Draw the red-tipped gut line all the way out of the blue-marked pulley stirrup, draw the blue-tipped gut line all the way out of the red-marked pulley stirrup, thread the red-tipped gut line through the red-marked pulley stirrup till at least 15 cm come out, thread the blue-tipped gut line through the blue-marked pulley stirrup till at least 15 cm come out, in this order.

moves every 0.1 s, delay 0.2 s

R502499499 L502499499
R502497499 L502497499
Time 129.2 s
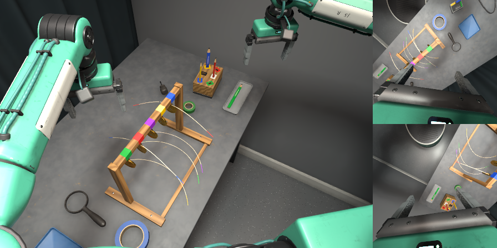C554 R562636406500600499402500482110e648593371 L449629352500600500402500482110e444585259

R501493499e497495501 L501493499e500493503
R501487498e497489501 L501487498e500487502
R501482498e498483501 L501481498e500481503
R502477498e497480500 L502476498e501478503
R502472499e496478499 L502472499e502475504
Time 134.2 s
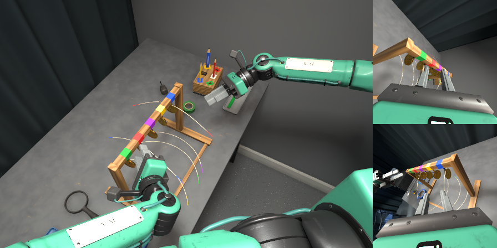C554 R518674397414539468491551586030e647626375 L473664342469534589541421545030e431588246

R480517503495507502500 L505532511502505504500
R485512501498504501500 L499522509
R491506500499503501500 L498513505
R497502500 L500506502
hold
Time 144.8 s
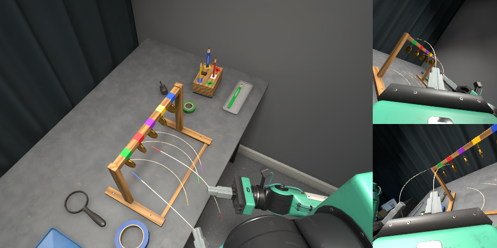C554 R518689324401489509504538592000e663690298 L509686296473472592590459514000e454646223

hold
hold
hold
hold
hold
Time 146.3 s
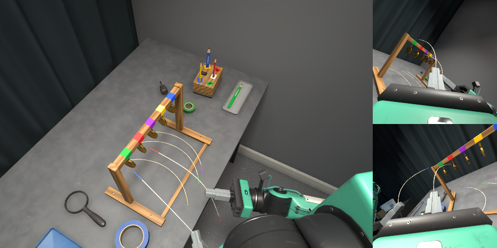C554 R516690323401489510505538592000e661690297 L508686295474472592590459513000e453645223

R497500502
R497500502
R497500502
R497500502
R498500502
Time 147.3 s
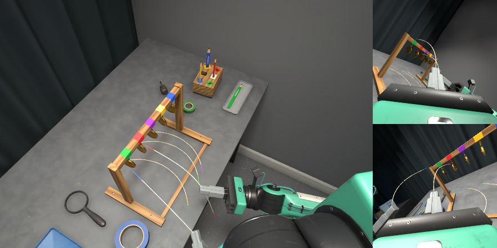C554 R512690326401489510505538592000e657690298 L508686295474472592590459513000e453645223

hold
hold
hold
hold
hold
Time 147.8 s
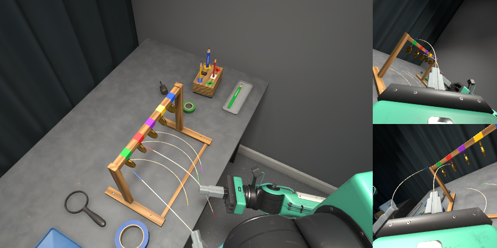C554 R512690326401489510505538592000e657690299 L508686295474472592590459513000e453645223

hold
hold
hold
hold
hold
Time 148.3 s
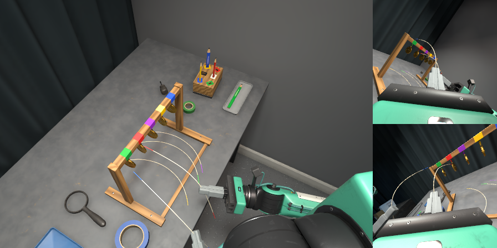C554 R512690326401489510505538592000e657690299 L508686295474472592590459513000e453645223

hold
hold
hold
hold
hold
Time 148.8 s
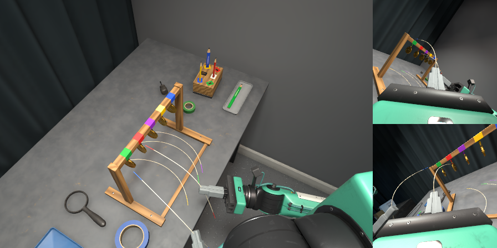C554 R512691326401489510505538592000e657690299 L508686295474472592590459513000e453645223

hold
hold
hold
hold
hold
hold
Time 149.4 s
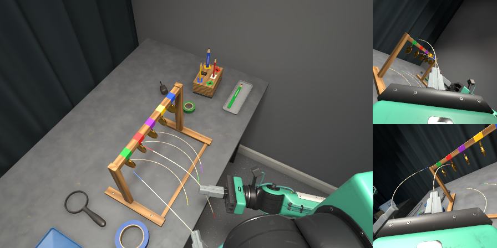C554 R512691326401489510505538592000e657690299 L508686295474472592590459513000e453645223

hold
hold
hold
hold
hold
hold
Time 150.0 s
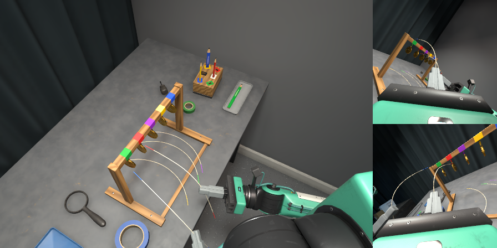C554 R512691326401489510505538592000e657690299 L508686295474472592590459513000e453645223

hold
hold
hold
hold
hold
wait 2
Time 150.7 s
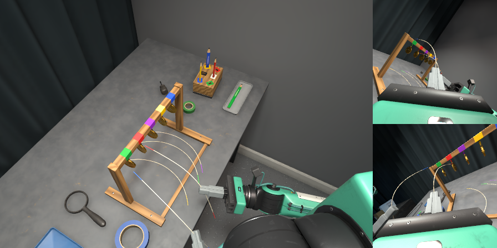C554 R512691326401489510505538592000e657690299 L508686295474472592590459513000e453645223

hold
hold
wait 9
R501499498
hold
R500499498
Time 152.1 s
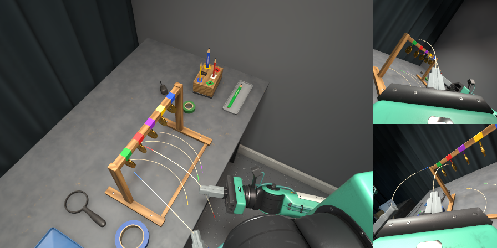C554 R512691326401489510505538592000e657690299 L508686295474472592590459513000e453645223

R500499498
hold
R501499498
R501499498
R500499498
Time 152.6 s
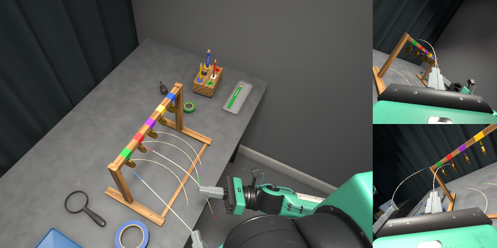C554 R512691325401489510505538592000e657690298 L508686295474472592590459513000e453645223

R500499498
hold
hold
hold
hold
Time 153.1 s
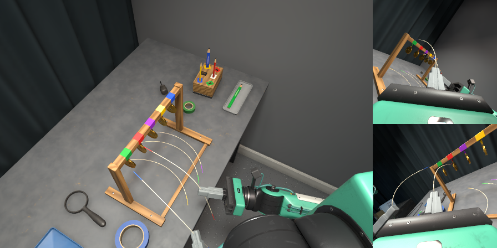C554 R511690325401489510505538592000e656690298 L508686295474472592590459513000e453645223

R501500499
R500500500
R499499501
R497499502
R496500502
R496500503
R495500504
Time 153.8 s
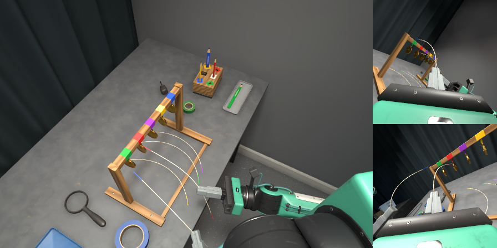C554 R510691326401489510505538592000e655690298 L508686295474472592590459513000e453645223

R493500505499500499500
R492501506
R492502507498500498500
R491502507498500498500
R493502506498500498500
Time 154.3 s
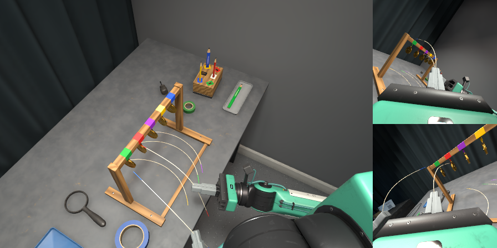C554 R506692328401490510505539592000e651690301 L508686295474472592590459513000e453645223

R496501504
R499501501
R500500499
hold
hold
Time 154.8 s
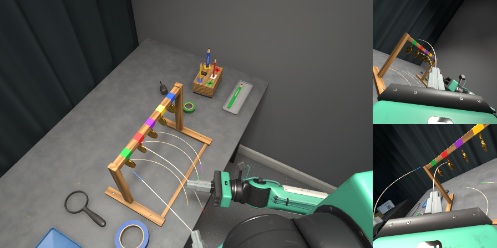C554 R503693331401493510506541591000e648689305 L508686295474472592590459513000e453645223

R495501505498500497500
R486502511495499494500
R476498519493499491500
R469494524491498488500
R468490525490498487500
R470489524489498486500e465442575
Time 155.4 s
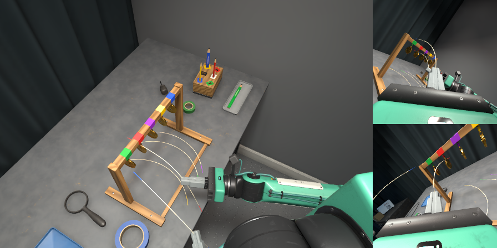C554 R497693335400501509509546588000e643684318 L509685295474472592590459513000e453645223

R471487522489498485500 L501499498
R472486520490498485500
R475488518491498487500
R480490516492498489500
R486492511495499492500
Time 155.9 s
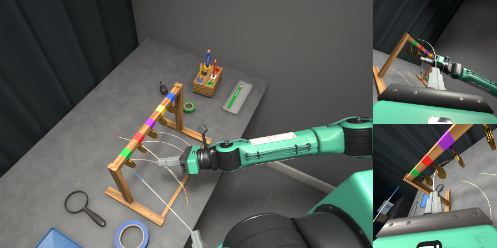C554 R478688349405531502520559578000e619645358 L508686295474472592590459513000e453645223

R492495506497499495500
R498497502
hold
hold
R501499499
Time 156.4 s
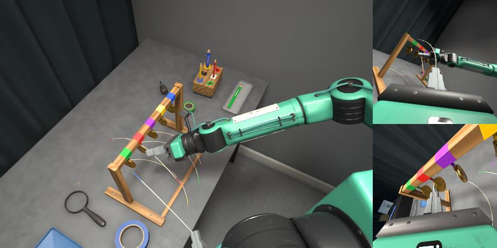C554 R472686354409540498526562574000e610630363 L508686295474472592590459513000e453645223

hold
R501499498500500500526
hold
hold
hold
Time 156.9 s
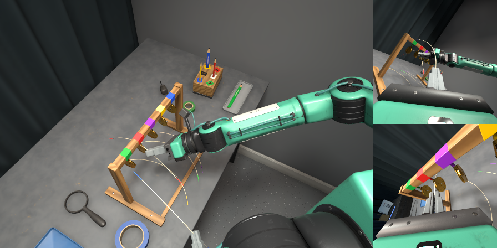C554 R472686353409541497526562574024e609630363 L508686295474472592590459513000e453645223

R502498499
R507496499 L503499501500499500500
R514492499 L504498503500499499500
R524488499 L507498506500499499500
R532486502 L508497509500498499500
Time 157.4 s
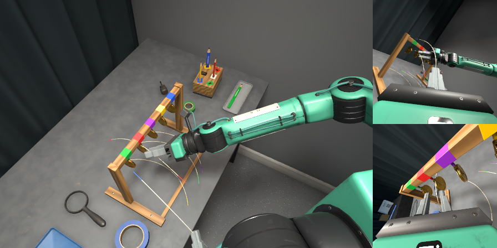C554 R474685353409541498526562574026e612630364 L509686295473472592590459513000e454645223

R538487511 L511497512499497498500
R541489520 L513496516499496498500
R540492529 L516495521499495498500e513519506
R537496536 L518496524499495497500
R533498541 L520496527499495496500
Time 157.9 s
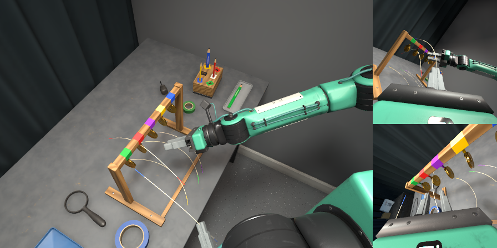C554 R492679360409541498526562574026e631624373 L514684302468474591588456519000e459653224

R531500542 L521495530498494496500
R529499543 L523495532498494496500
R529500543 L524496535499494496500
R528500543 L524497536499494496500
R528500544 L524498537498495497500e534530523
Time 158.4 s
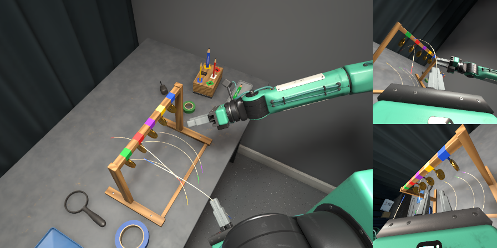C554 R508679383409540498526563574026e643615378 L524682319456479587582451529000e474669229

R527500544 L523499537498496498500e533527527
R525500543e502488503 L522500538499496498500e534524528
R521500537 L521501538500496498500e534521529
R517499530 L520502539500497499500
R513500520 L520503539500498500500
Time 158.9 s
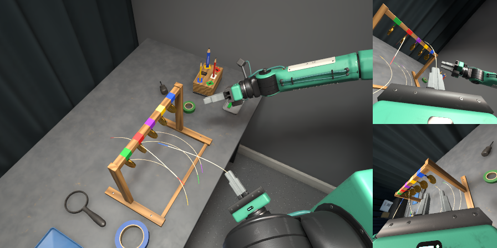C554 R520679405409540497526563574026e647610379 L535682338447482583576448538000e489681240

R509499513 L519503539499498500500
R505499506 L517504537
L516504535500499500500
L515504532
L513504529500499500500
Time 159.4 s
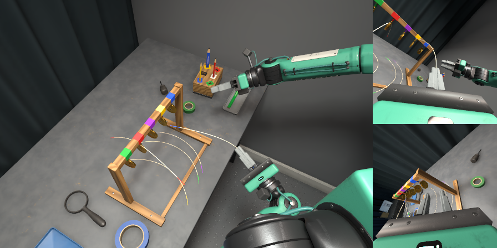C554 R526679417408540497526563574026e647609380 L545685362443483580574447542000e508689259

L510503525e515501525
L509503521
L507502516500500500500
L505501511
L504500507
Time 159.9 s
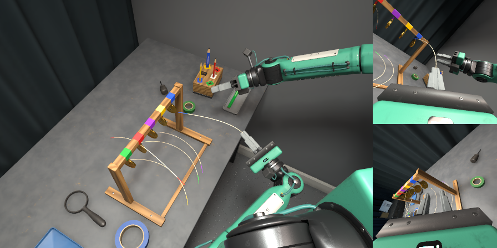C554 R526679416409540498526563574026e647609380 L550687376441483579573447543000e515690270

L502500505
L501500502
hold
hold
hold
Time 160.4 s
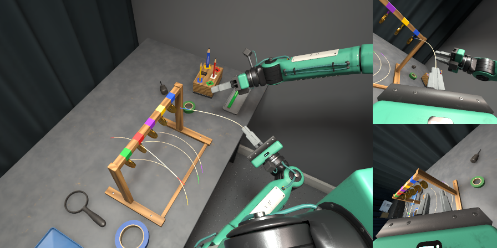C554 R526679416409540498526563574026e647609380 L552688380441482579573447543000e518690273

hold
hold
R499499498 L499500499
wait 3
L499499500
L498500501
L497500501
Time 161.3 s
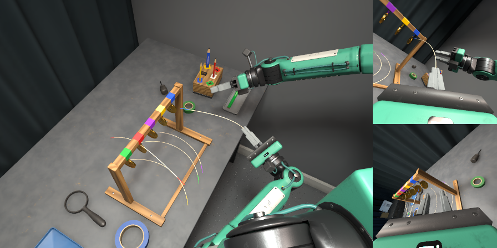C554 R526679416409540498526563574026e647609380 L552688380441483579573447543000e517690273

L497500501
L496500501
L496500502
L495500502
L495500502
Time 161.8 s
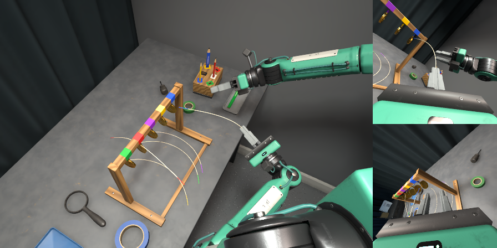C554 R526679416409540498526563574026e647609380 L550688381441483579573447543000e516690273

L496500502
L497500502
L498500501
L498500501
hold
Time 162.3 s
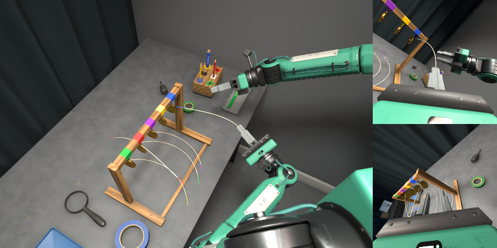C554 R526679416409540498526563574026e647609380 L548689383441483579573447543000e515689274

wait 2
L500499499
L499499499
L498499500
L498499500
L496499501
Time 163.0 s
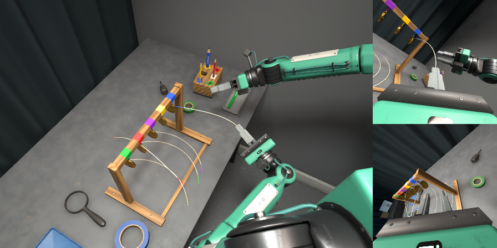C554 R526679416409540498526563574026e647609380 L547689383441483579573447543000e515689274

L495499501
L493500502
L492501503
L491501503
L490502503
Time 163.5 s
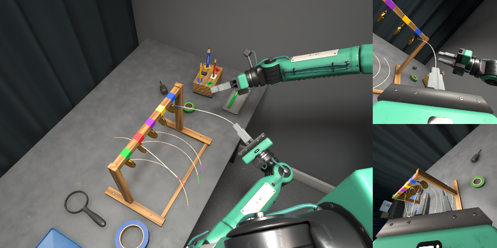C554 R526679416409540498526563574026e647609380 L544689384441483579573447543000e513689274

L489503504500500498500
L488503504499500498500
L490503503499500498500
L494503502
L497501501
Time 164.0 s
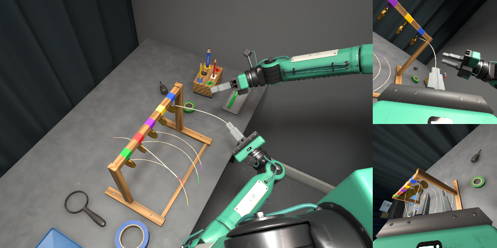C554 R526679416409540498526563574026e647609380 L539691387441484579572446543000e510688275

hold
hold
hold
L493502502500500497500
L483504506499501495500
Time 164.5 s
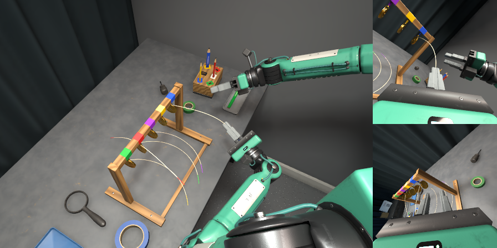C554 R526679416409540498526563574026e647609380 L537692388441485579572445543000e509688275

L473502510498502493500
L465497512498504491500e473493501
L460494513497505489500e466490499
R500499499 L459492513496506488500
L460490513496507488500
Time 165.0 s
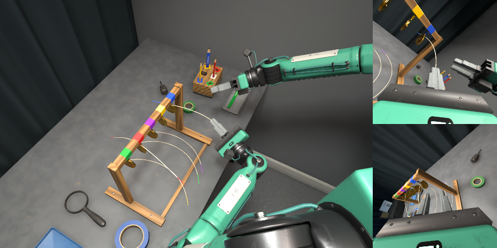C554 R526679416409540498526563574026e647609380 L521692393443496582565437542000e498685274

L462488512496508488500
L467490510496507489500
L474492508497506491500
L483494506498504494500
L490496503498502497500
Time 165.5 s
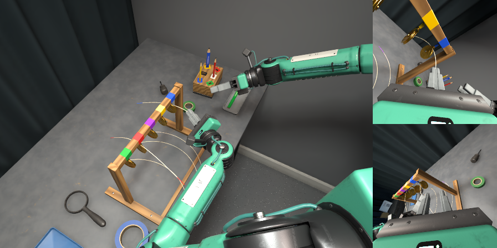C554 R526679416409540498526563574026e647609379 L502688399455513588555426539000e481678270

L496498501
hold
L501499499500500500500
hold
L501499498500500500526
